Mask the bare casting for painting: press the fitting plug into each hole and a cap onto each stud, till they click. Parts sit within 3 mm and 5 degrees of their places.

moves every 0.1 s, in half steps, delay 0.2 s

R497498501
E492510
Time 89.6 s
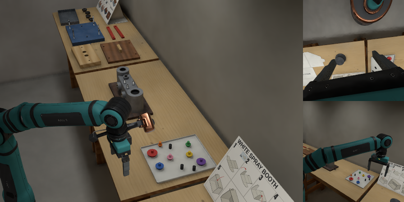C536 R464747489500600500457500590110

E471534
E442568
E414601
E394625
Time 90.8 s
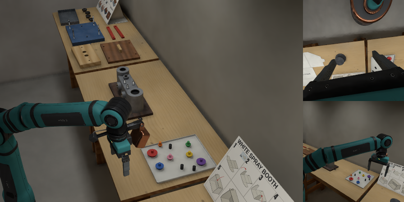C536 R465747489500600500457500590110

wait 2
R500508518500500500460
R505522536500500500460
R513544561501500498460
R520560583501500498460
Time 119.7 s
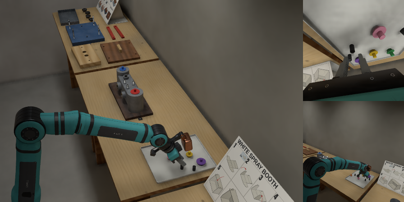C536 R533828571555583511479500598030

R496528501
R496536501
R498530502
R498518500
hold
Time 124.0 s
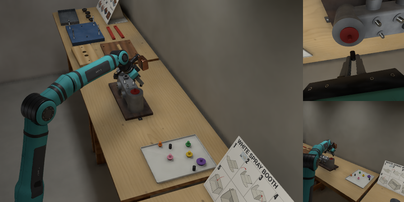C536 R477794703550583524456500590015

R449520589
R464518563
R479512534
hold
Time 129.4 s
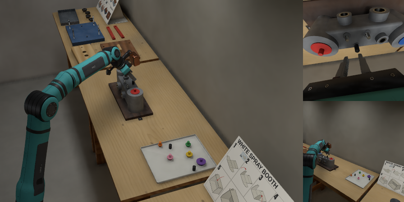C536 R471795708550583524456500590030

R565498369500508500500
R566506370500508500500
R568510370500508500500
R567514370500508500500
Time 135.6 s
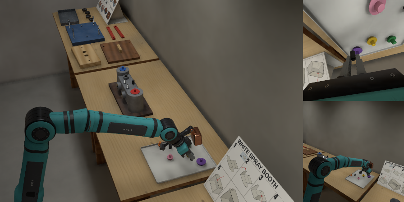C536 R542819578555583511481500598015

R431436617502492500500
R432442618502492500500
R430446620502492500500
R429450621500492500500
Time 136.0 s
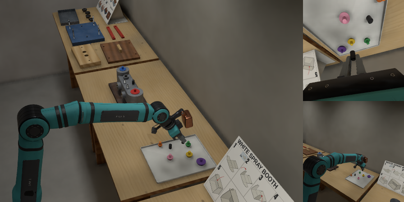C536 R532808597555583513477500597015

R427454622500490500500
R427458624500490500500
R427460623502490501500
R426462622502490501500
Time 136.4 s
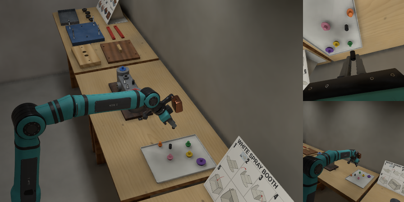C536 R521801617554583515473501596015

R424464623502490501500
R424468623502490501500
R424470624502490501500
R424474624502490501500
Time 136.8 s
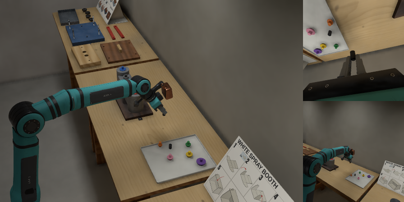C536 R507795639553583518467500594015

R424476624500490500500
R424478623500490500500
R424480625500490500500
R422482624502490501500
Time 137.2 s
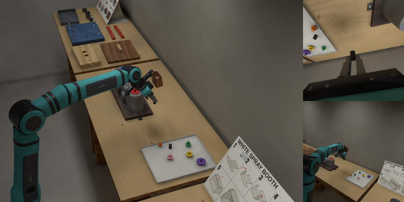C536 R495792659552583521462501593015

R421484623502490501500
R421488623502490501500
R421492622500490500500
R422494625502492501500
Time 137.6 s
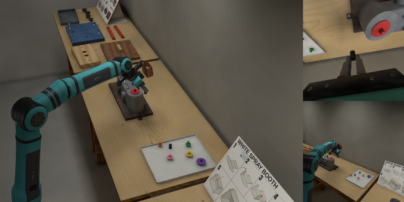C536 R483790679551583524457500590015

R421498624502492501500
R422502622502492501500
R421506621500492500500
R420512619500492500500
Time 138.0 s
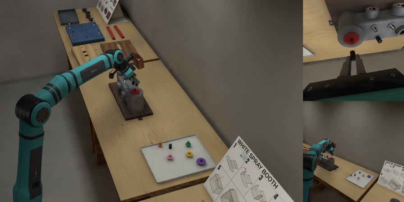C536 R471790700550583526454500589015

R424520613
R431530601503494499500
R448534577
R464536551
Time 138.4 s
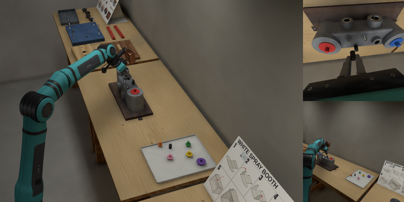C536 R459794718549583527451501587015

R481524526
hold
hold
hold
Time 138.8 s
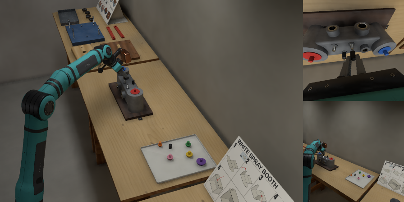C536 R456798723549582529450500587015

hold
hold
hold
R500496496
R501496494
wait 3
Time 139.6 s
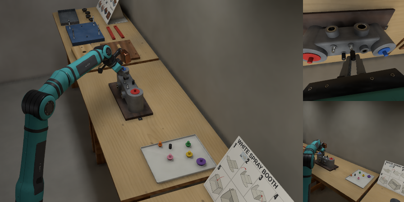C536 R456798723549582529450500587015

hold
R498500496
R498506496
R498510496
R499512497
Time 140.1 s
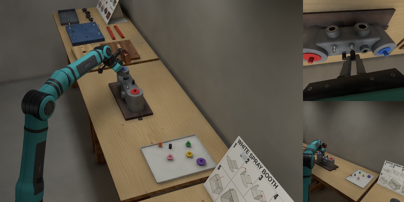C536 R456798722549582529450500587015

R499508497
hold
hold
hold
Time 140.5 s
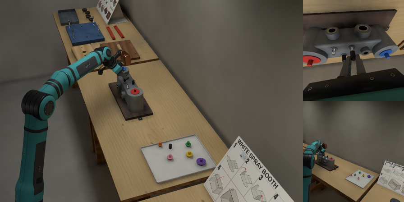C536 R456800722549582529450500587015

R499506497
R499516497
R499524497
R499526497
R499518497
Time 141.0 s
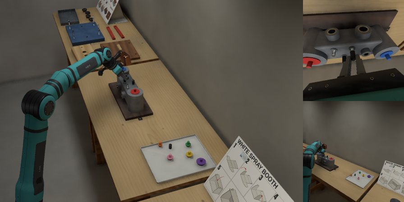C536 R456803722549582529450500587015

R499510497
R499508497
R499506497
R499500497
R499494497
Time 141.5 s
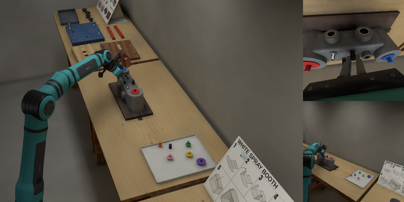C536 R456804723549582529450500586015

hold
hold
R499492497500500500500
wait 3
R499492497500500500515
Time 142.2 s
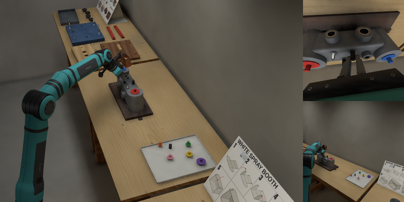C536 R456805723549583528450500587015

hold
hold
hold
hold
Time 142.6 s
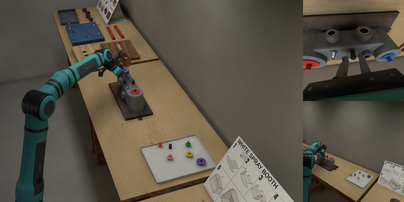C536 R456804723549583528450500587030

hold
R492478493
R490458485
R498440460
R512434428
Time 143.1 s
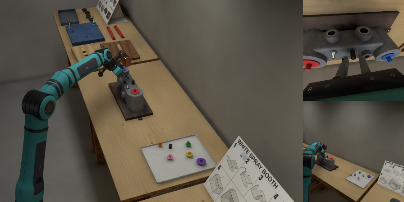C536 R455801722549583528450500587030

R530446400500502500500
R544458380
R556478371500504500500
R561492369500504500500
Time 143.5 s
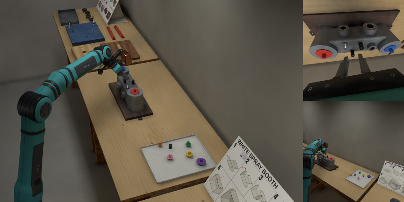C536 R459793709549583528450500587030

R565502369500504500500
R568510371500506500500
R569516371
R570522372500506500500
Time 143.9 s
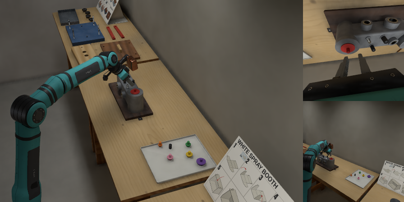C536 R471793686549583527452500588030

R570526374
R571530375497506501500
R573534378
R574536378497506501500
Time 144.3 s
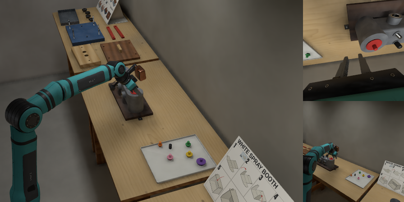C536 R480797669550583526454499589030

R572540380
R573542380500504500500
R573546382500504500500
R573548382500504500500
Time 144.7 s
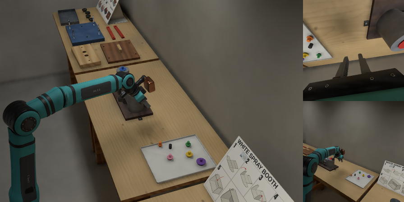C536 R494805647550583524457500590030

R573550384500506500500
R572552386
R572554388498504499500
R572558390
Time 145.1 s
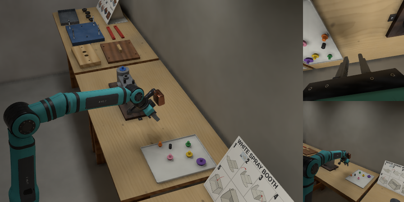C536 R506813629550583523459499591030

R569560397
R562558407
R548552427
R532540449
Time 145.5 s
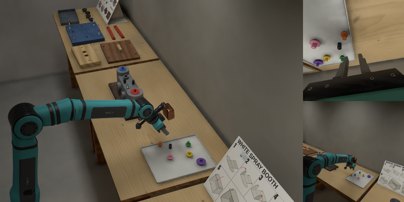C536 R516822615550584523459500591030

R518526471
hold
hold
hold
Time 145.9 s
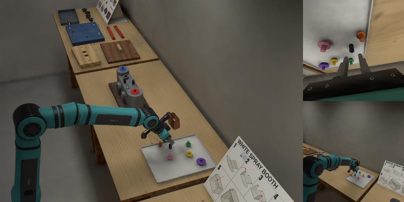C536 R520828608550583522459500591030

hold
hold
hold
R497498501
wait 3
R497512501
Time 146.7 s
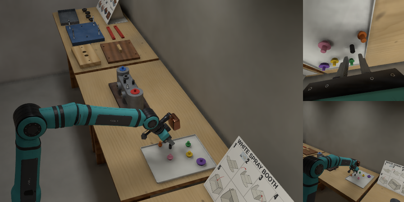C536 R520828608550583522459500591030

R497528501
R498536499
R498532499
R498518499
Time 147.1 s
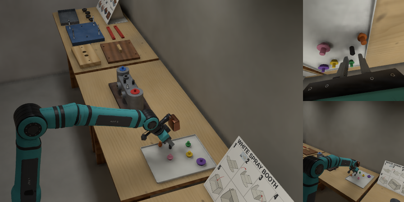C536 R520832609550583522459500591030

R498508499
hold
hold
hold
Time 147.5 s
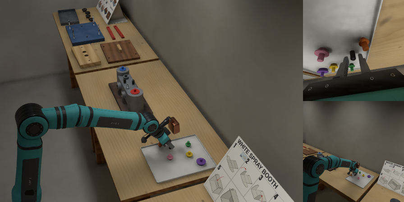C536 R520834609550583522459500591030

R498498499500500500470
hold
hold
hold
hold
